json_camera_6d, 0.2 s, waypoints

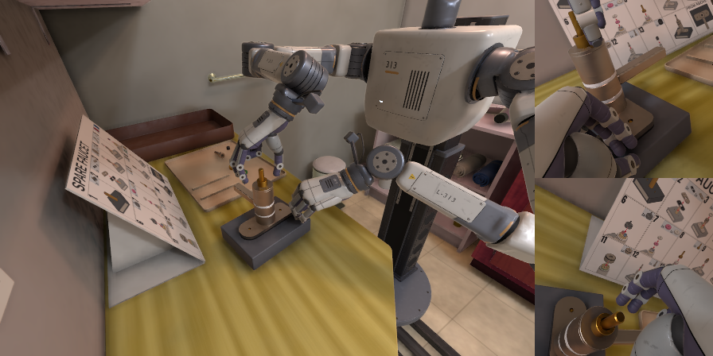R -16 -10 552, 5 85 53, -97 16 -16, 58, tips 15 10 124, 24 83 125, 6 83 125, -10 41 61, -22 40 55. L 85 74 623, -30 60 74, 93 1 36, 5, tips 15 -37 124, 21 -57 125, 4 -57 126, -13 -58 122, -28 -59 109. Base. Camera 1314, -6 -84 -54
{"right": {"position": [-0.016, -0.010, 0.552], "rotation": [0.216, 0.505, -0.836, -0.975, 0.159, -0.156], "gripper": 0.058, "thumb": [0.015, 0.010, 0.124], "index": [0.024, 0.083, 0.125], "middle": [0.006, 0.083, 0.125], "ring": [-0.010, 0.041, 0.061], "little": [-0.022, 0.040, 0.055]}, "left": {"position": [0.085, 0.074, 0.623], "rotation": [-0.208, -0.799, 0.564, 0.932, 0.013, 0.363], "gripper": 0.005, "thumb": [0.015, -0.037, 0.124], "index": [0.021, -0.057, 0.125], "middle": [0.004, -0.057, 0.126], "ring": [-0.013, -0.058, 0.122], "little": [-0.028, -0.059, 0.109]}, "base": [0.000, 0.000, 0.000]}

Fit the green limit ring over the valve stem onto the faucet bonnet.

{"right": {"position": [-0.023, -0.021, 0.573], "rotation": [0.289, 0.477, -0.830, -0.955, 0.200, -0.217], "gripper": 0.056, "thumb": [0.014, 0.011, 0.124], "index": [0.024, 0.082, 0.125], "middle": [0.006, 0.083, 0.125], "ring": [-0.010, 0.040, 0.065], "little": [-0.021, 0.039, 0.058]}, "left": {"position": [0.086, 0.079, 0.626], "rotation": [-0.218, -0.798, 0.562, 0.933, -0.003, 0.359], "gripper": 0.005, "thumb": [0.015, -0.037, 0.125], "index": [0.021, -0.057, 0.126], "middle": [0.004, -0.057, 0.126], "ring": [-0.013, -0.054, 0.121], "little": [-0.028, -0.059, 0.109]}, "base": [0.000, 0.000, 0.000]}
